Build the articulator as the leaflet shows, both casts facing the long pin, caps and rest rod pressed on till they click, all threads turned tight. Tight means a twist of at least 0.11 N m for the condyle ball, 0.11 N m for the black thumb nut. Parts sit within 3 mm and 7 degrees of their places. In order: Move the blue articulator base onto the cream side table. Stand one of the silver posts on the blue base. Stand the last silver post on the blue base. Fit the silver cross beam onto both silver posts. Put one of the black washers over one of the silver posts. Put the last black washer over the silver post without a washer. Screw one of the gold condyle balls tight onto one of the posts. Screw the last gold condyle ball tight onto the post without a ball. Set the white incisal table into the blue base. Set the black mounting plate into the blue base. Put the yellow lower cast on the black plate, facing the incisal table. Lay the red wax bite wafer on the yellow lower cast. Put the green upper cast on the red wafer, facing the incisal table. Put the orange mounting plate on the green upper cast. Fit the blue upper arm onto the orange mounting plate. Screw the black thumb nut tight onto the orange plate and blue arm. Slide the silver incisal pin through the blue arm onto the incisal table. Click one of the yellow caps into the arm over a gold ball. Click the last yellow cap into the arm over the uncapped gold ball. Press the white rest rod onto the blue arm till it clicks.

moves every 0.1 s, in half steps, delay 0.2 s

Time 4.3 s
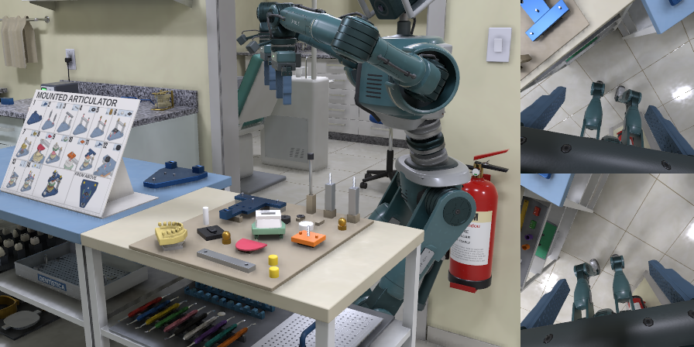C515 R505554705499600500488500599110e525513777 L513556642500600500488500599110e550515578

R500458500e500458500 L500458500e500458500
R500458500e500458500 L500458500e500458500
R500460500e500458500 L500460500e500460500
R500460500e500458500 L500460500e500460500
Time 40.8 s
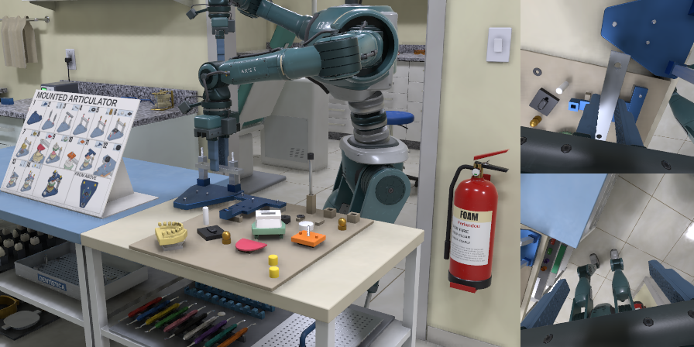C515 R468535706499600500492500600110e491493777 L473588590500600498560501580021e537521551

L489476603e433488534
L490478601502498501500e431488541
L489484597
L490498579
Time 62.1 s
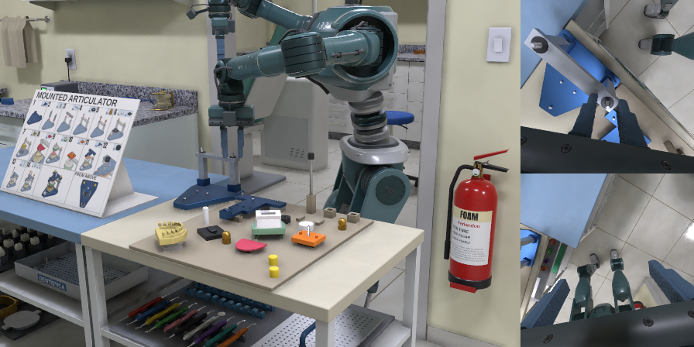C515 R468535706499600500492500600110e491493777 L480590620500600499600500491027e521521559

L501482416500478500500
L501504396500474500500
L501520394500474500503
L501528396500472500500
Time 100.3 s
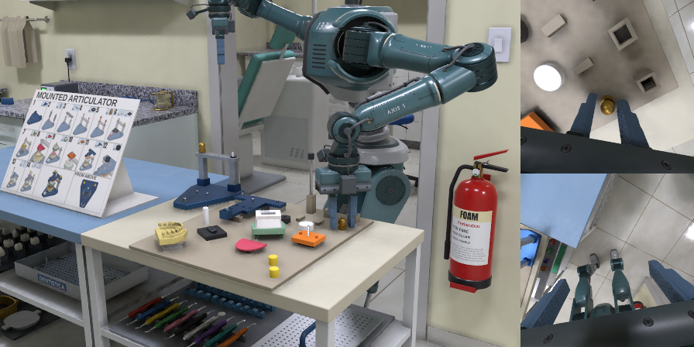C515 R468535706499600500492500600110e491493777 L542614554501600499599499516025e610529565

hold
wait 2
L498478501500494500500
L493454504500488500500
L478438518500478500500e500500500
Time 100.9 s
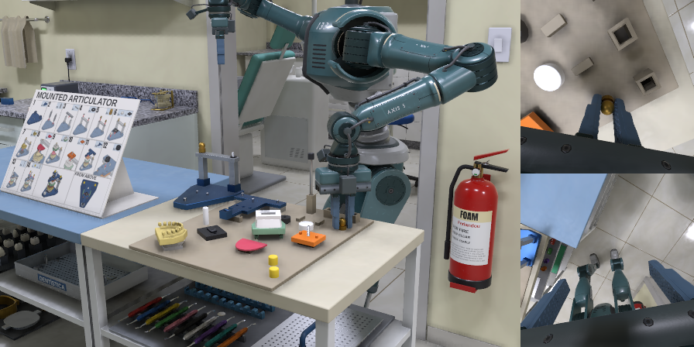C515 R468535706499600500492500600110e491493777 L542614554501600499599499516018e610529565

L458434533500470500500e481510488
L440442546500466500500
L429456554502464501500
L425468559502464501500
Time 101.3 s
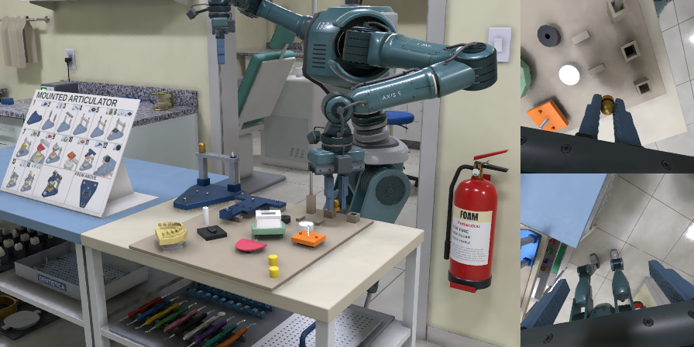C515 R468535706499600500492500600110e491493777 L537602558501600499595500531018e610529564

L423472560501464498500e411496450
L423474560500464500500e398494456
L421474559500464500500e397486460
L423474560502464501500
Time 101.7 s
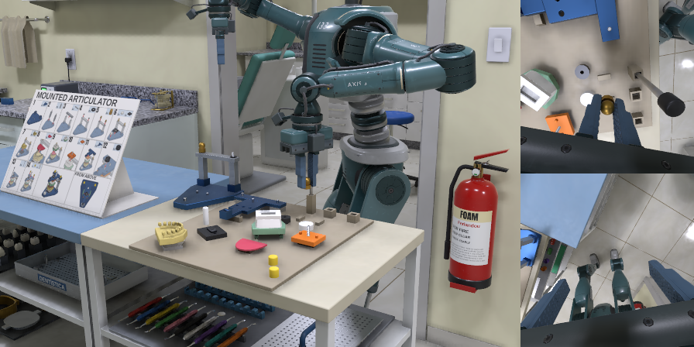C515 R468535706499600500492500600110e491493777 L522594570501600499584500555018e594529555

L423474560502464501500
L421472559500464500500
L423474560500464500500
L423474560500462500500
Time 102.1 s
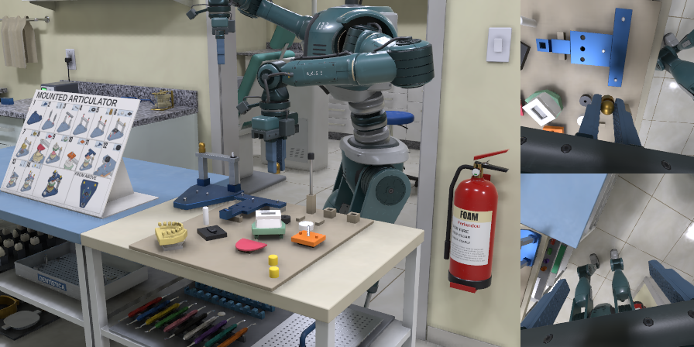C515 R468535706499600500492500600110e491493777 L505588583501600499566500575018e570524548

L425474561502462501500
L431476567501464502500
L441480576499466502500e405468531
L463488587500464500500e409472539
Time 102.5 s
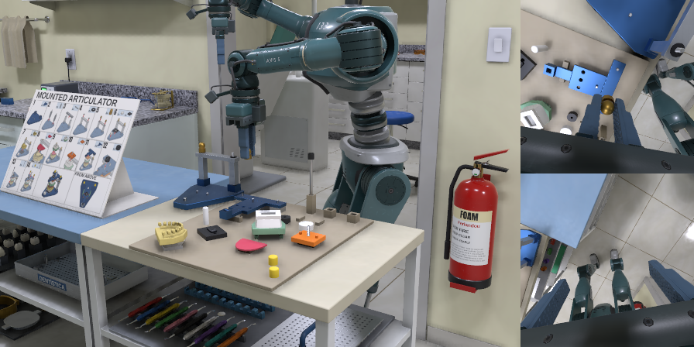C515 R468535706499600500492500600110e491493777 L488582596502600499543500590018e545517549

L484496591500466500500e424478537
L499512573500472500500
L502524547500478500500
L501520523502488501500
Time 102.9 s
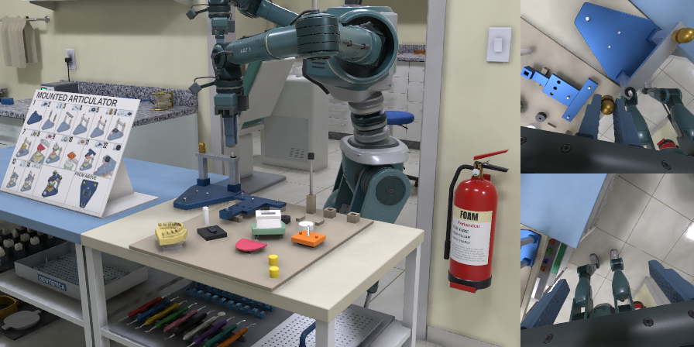C515 R468535706499600500492500600110e491493777 L480580614501600499519501598018e526511557

hold
hold
hold
L500504500
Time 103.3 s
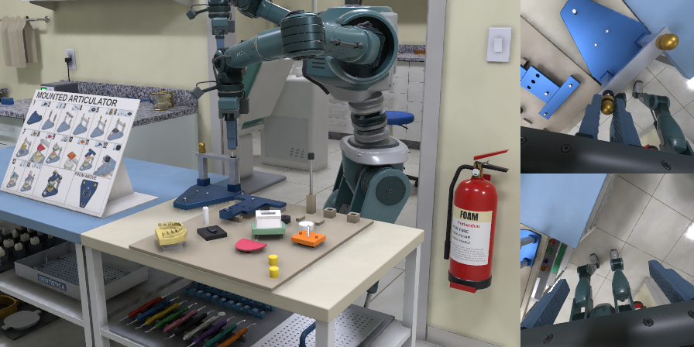C515 R468535706499600500492500600110e491493777 L480583620501600499509500600018e521512560

L499508502
L501512502
L500512500
L500512500
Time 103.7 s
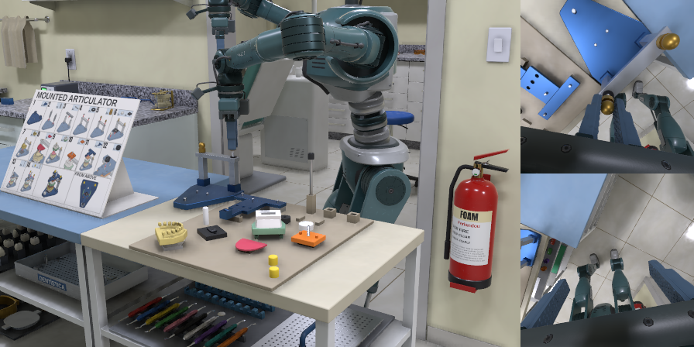C515 R468535706499600500492500600110e491493777 L480584621501600500509500600018e521512560

L500512500
L500512500
L500512500500498500500
L500508500
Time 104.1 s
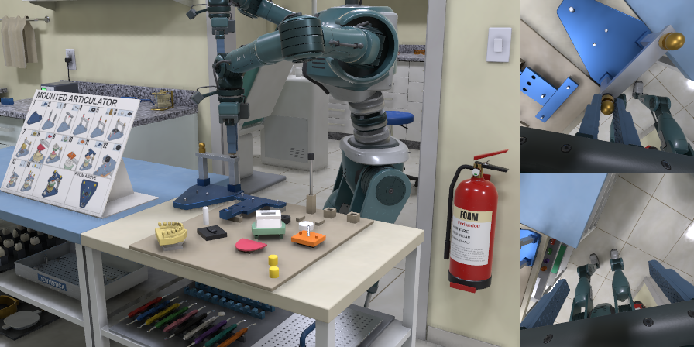C515 R468535706499600500492500600110e491493777 L480587621501600499509500600018e520513560

hold
hold
L501508498500544500500
L501508498502586501500e499500502
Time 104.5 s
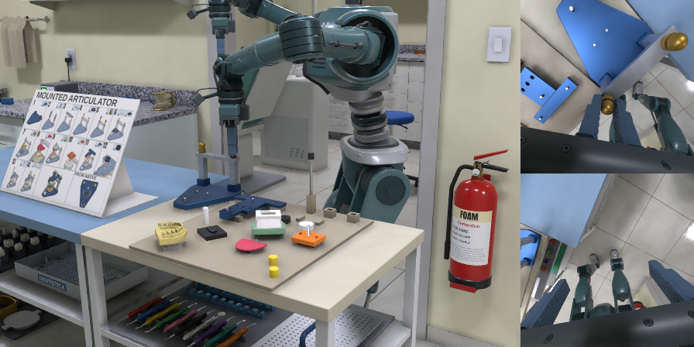C515 R468535706499600500492500600110e491493777 L480588621501600499509501600018e520513561

L500508500502604501500e500498500
L500508500500606500500e498502501
L500506500500606500500e497500503
L500506500501608498500
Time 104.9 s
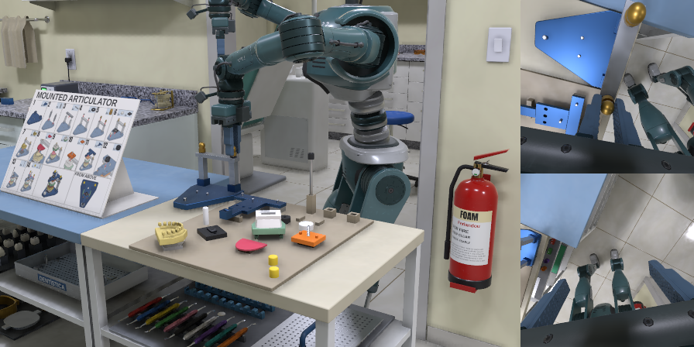C515 R468535706499600500492500600110e491493777 L480588621500600500562500578018e520513560

L500506500501608498500
L502506499500606500500
L502506499500606500500e500498500
L502506499500606500500
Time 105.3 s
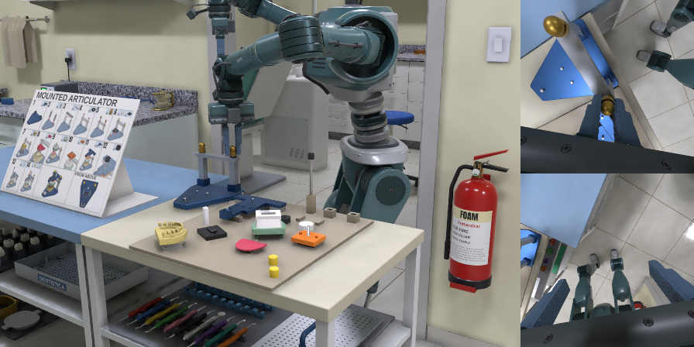C515 R468535706499600500492500600110e491493777 L480588621501600499599499512017e520513561

L500506500501606498500
L500506500501606498500e498500501
L500506500500606500500
L502506499500606500500
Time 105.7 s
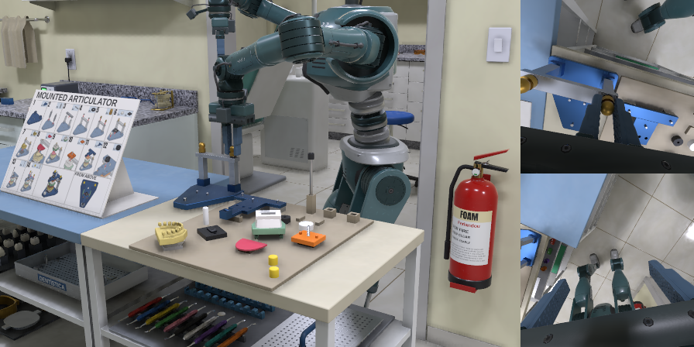C515 R468535706499600500492500600110e491493777 L480588621501600499579499439017e520513560

L502506499502606501500e502500499
L501506498502606499500
L500506500500606500500
L502506501500606500500
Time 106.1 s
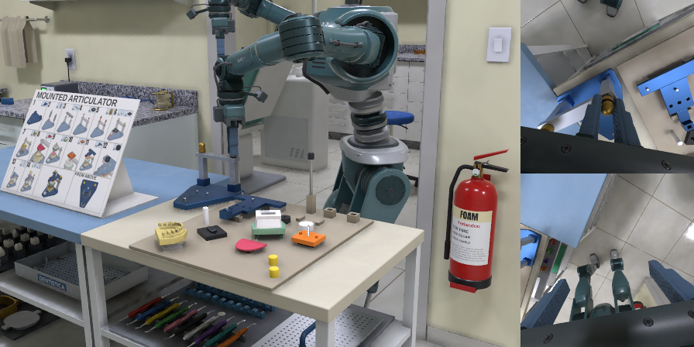C515 R468535706499600500492500600110e491493777 L480588621500600500514500401017e520513560

L500506500500606500500e497498503
L500504500501600498500
L500502500501564498500
L502498499502526501510
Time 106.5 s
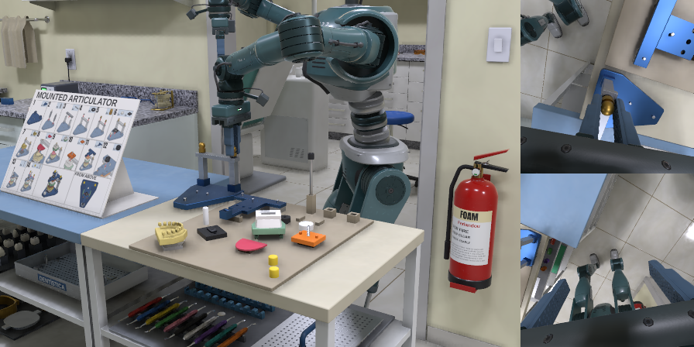C515 R468536706499600500492500600110e491493777 L480588621500600499441500419017e520513561

hold
L500498500500500500500
hold
L500500500500492500500
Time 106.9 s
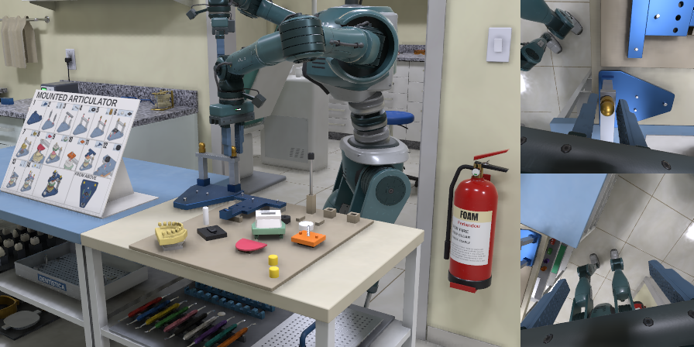C515 R468535706499600500492500600110e491493777 L480588621500600500426500432027e520513560

L500500500500456500500
L500500500500418500500e500498500
L500500500500398500500
L500500500498394499500
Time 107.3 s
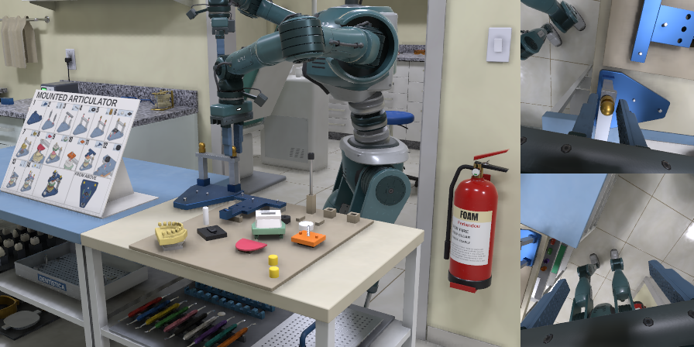C515 R468535706499600500492500600110e491493777 L480588621501600500443500418027e520513560

L500500500498394499500e498500501
L498500499500394500500
L500500500500394500500e499496502
L500500500498394499500
